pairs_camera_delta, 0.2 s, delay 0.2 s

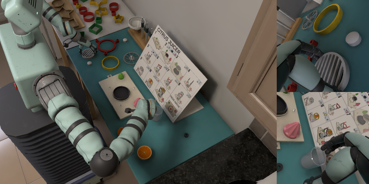R 51 94 1253, 0 59 81, 35 -76 55, 65, tips 12 0 104, 17 78 106, 4 78 105. L -304 -236 1640, 1 59 81, -100 -1 2, 75, tips 12 4 104, 18 -83 105, 3 -84 105. Base. Camera 1999, -1 -59 -81

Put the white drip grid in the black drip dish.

R: position x=+0 y=+0 z=+0 grip=-1 thumb thumb_x=+0 thumb_y=+0 thumb_z=+0 middle middle_x=+0 middle_y=+1 middle_z=+1 | L: grip=-17 thumb thumb_x=+1 thumb_y=-18 thumb_z=+1 index index_x=+0 index_y=+11 index_z=+1 middle middle_x=+0 middle_y=+5 middle_z=+0 | base forward=+0 left=+0 turn_left=+0.0
